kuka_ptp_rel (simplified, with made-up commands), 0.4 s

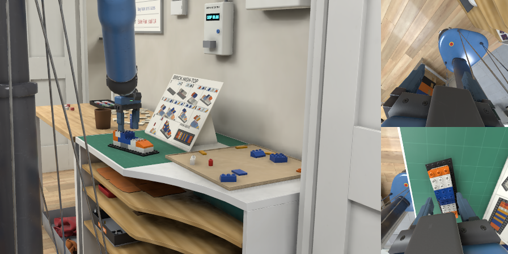R joints -30 30 68 0 -98 -38, 541 50 88, 0 0 -100, 93 -37 0, 58. L joints 10 -48 143 0 -100 -10, 134 225 100, -9 -1 -100, 0 -100 1, 94. Torso joints 697. Base. Camera -1000 -957 451, 88 42 -19, 43 -90 1

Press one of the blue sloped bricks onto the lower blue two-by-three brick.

R: PTP_REL {A1 4.78, A2 -8.47, A3 15.21, A4 -0.33, A5 -8.00, A6 23.03}
L: PTP_REL {A1 0.15, A2 -0.05, A3 0.01, A4 0.00, A5 0.05, A6 -0.15}
